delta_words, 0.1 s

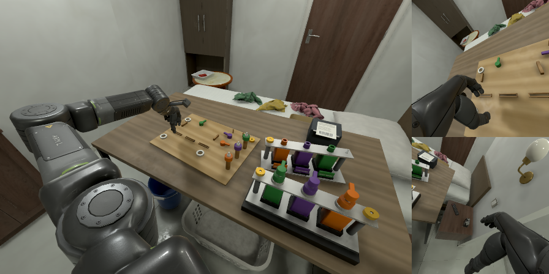R 483 205 -149, 0 100 0, 81 0 59, 96, tips 15 -12 123, 21 106 124, 4 106 125, -13 107 122, -28 104 102. L -154 456 657, 1 100 0, -10 0 -99, 44, tips 15 -17 124, 23 -76 125, 7 -77 125, -10 -40 66, -22 -39 59. Base. Head 54 37. Camera 1397, -2 62 78, 100 3 0

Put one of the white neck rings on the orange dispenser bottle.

R right 0 tipaway 0t500500500 L left 47 down 22 away 17 ccw 9 open 1t500500500i500500500m500500500r500500500l500500500 B500500500
